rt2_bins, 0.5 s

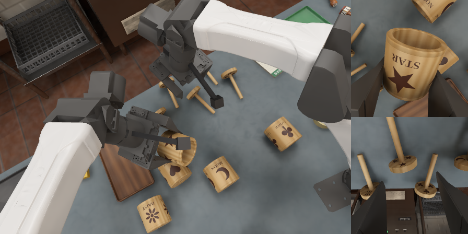R 439 -35 80, 23 7 -97, -34 94 -1, 75. L 293 71 124, -5 -39 -92, -68 68 -26, 64. Camera 131 58 643, 40 -3 -92, -39 -91 -13

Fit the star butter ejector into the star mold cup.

0 128 128 128 128 128 128 0 127 163 135 132 149 196 73
